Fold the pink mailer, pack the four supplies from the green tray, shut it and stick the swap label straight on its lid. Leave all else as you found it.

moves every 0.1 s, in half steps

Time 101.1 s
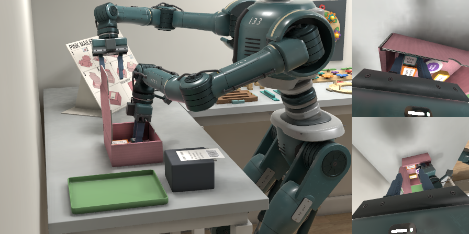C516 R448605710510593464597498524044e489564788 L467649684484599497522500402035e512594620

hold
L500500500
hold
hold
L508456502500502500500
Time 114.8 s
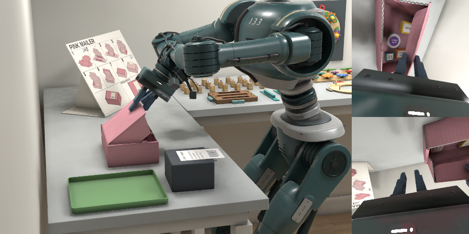C516 R470622708419559495511506401022e489587783 L467621669439578486424438483021e513569603

R477480515495486470500 L514530503493500532500
R477480513497490476500 L512532503493500532500
R486488505499494486500 L510532500495500532500
R494496502 L508530500497502528504
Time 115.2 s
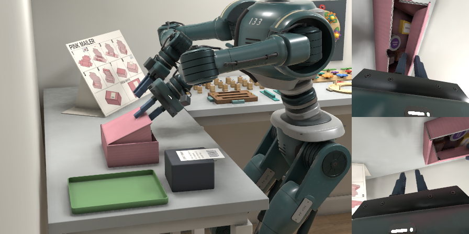C516 R466617711434574487520500402025e493580793 L470628669421558482443419487021e512575607

L508520500500502504500
L508508500503502476507e502484490
L506502500506502462500
L506500500508502462506
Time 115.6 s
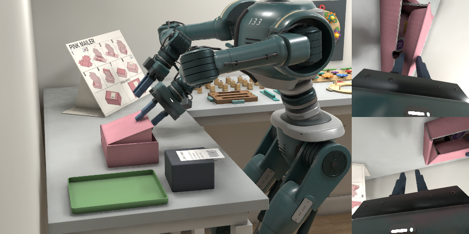C516 R465617711434574487520500402025e493580793 L471630669427566484435425487031e513574606

L506502500508502462500
L508500500508500462507
L510502500508500462500
L510502502508500462507
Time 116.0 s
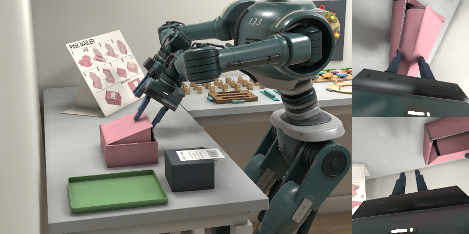C516 R466618711434574487520500402025e493580793 L473630670445583489419444483045e514572602

L512504503506500462500
L514506503506500462509
L518518503506500464500
L516528503507500468500
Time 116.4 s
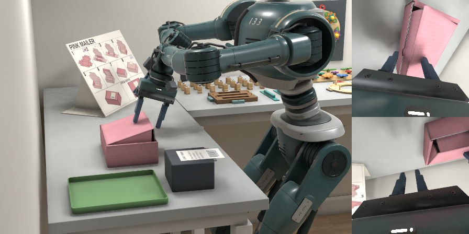C516 R466618711434574487520500402025e493580793 L476631670472596494406471481061e514573602

L514534503505500478500
L510534500501500488500
L506524500500500494500
hold
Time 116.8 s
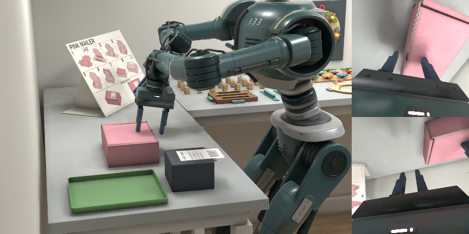C516 R466618711434574487520500402025e493580793 L478637671482598496404482481061e514577603

hold
hold
R500496500 L500498498e498492504
R500486500e500482500 L500488498e498480502
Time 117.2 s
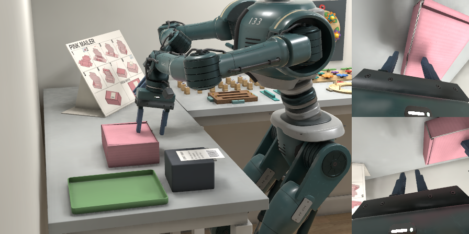C516 R465617711434574487520500402025e493580793 L478637670483599496403483481061e514576603

R500472500e500468500 L498474500e498468502
R500460500e500458500 L500458500e500460502
R500450500e498452500 L500448500e500452500
R500450500e498456500 L500450500e500454500
